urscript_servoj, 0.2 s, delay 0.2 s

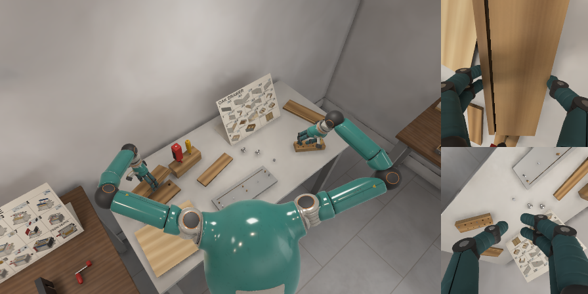R joints 92 109 -44 116 119 -85 -45, 416 -332 335, 27 23 -94, 9 96 26, 17, tips 0 -18 146, 12 17 146, -12 16 147. L joints 118 98 -115 93 119 -80 -122, 408 454 123, -22 -17 -96, 63 73 -27, 88, tips 0 54 145, 12 -51 147, -12 -51 147. Torso joints 430. Base. Camera -358 147 1403, 60 -6 -80, -12 -99 -2
servoj([1.6005, 1.9109, -0.7650, 2.0238, 2.0782, -1.4862, -0.7780]) # right
rq_move(220) # right
set_thumb([0.000, -0.018, 0.146]) # right
set_index([0.012, 0.017, 0.146]) # right
set_middle([-0.012, 0.016, 0.147]) # right
servoj([2.0573, 1.7120, -2.0095, 1.6285, 2.0835, -1.3908, -2.1261]) # left
rq_move(77) # left
set_thumb([0.000, 0.054, 0.145]) # left
set_index([0.012, -0.051, 0.147]) # left
set_middle([-0.012, -0.051, 0.147]) # left
set_torso([0.430])
set_base([0.000, 0.000, 0.0000])

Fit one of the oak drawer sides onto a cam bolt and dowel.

servoj([1.6009, 1.9124, -0.7646, 2.0239, 2.0791, -1.4856, -0.7788]) # right
rq_move(219) # right
servoj([2.1417, 1.7275, -1.9869, 1.7619, 2.3404, -1.5105, -1.7338]) # left
rq_move(107) # left
set_thumb([0.000, 0.010, 0.137]) # left
set_index([0.012, -0.015, 0.142]) # left
set_middle([-0.012, -0.015, 0.141]) # left
set_base([0.000, 0.000, 0.0002])
